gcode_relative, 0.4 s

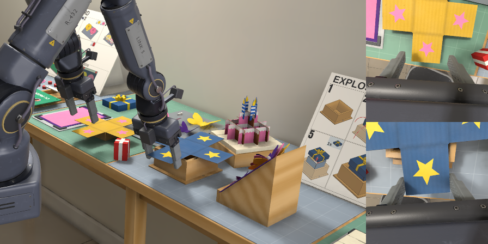R 479 -116 62, 33 14 -93, 38 -92 0, 77. L 391 189 88, 31 11 -95, 34 -94 0, 78. Camera -176 -1228 613, 51 80 -33, 85 -52 6

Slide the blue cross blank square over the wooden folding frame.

T1 G91 G1 X-4.1 Y12.3 Z-5.0 A0.1 B0.2 C-7.6 S73.0
T2 G91 G1 X-0.1 Y0.3 Z0.0
